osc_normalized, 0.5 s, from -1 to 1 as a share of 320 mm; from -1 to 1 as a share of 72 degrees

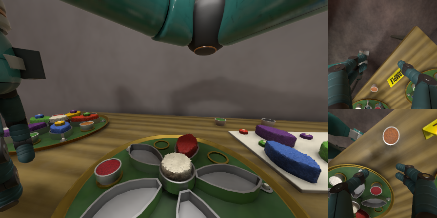R 335 117 73, -1 0 -100, 81 58 -1, 60, tips 0 -39 145, 12 38 147, -12 38 147. L 304 442 153, 0 1 -100, 99 17 0, 70, tips 0 44 145, 12 -43 146, -12 -43 147. Base. Camera 187 -25 169, 94 -26 -23, -26 -96 0

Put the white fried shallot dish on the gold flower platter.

[-0.071, 0.211, -0.052, -0.001, 0.002, -0.352, 0.05, 0.000, 0.000, 0.000, 0.000, 0.000, 0.000, 0.000, 0.000, 0.000, 0.000, 0.000, 0.000, 0.000, 0.000, 0.000, -0.11, 0.000, 0.000, 0.000, 0.000, 0.000, 0.000, 0.000, 0.000, 0.000, 0.000, 0.000, 0.000]
